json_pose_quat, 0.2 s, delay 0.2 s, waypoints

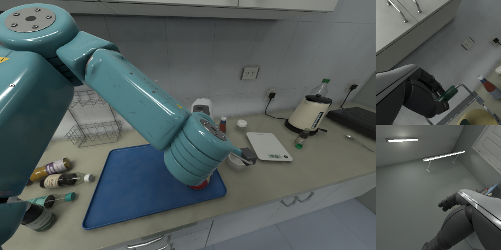R 311 -437 1048, 81 -58 6, -55 -74 39, 96, tips 15 -12 123, 21 106 124, 4 106 125. L 466 84 1154, 57 14 -81, -79 -19 -59, 12, tips 16 -33 124, 22 -60 125, 4 -61 126. Base. Head 18 35. Camera 155 27 1370, 78 25 -58, 31 -95 0
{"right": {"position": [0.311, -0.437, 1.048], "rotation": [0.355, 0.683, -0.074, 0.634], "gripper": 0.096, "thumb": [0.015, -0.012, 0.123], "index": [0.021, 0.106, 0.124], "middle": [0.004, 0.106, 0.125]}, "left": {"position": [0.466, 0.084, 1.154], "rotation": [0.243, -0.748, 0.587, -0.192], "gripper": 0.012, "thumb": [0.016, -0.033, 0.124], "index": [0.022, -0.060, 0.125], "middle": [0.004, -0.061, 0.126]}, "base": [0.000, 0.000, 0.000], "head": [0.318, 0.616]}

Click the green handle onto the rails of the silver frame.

{"left": {"position": [0.466, 0.085, 1.144], "rotation": [0.242, -0.744, 0.591, -0.194], "gripper": 0.001, "thumb": [0.017, -0.053, 0.117], "index": [0.020, -0.050, 0.121], "middle": [0.004, -0.054, 0.123]}, "base": [0.000, 0.000, -0.001], "head": [0.309, 0.619]}
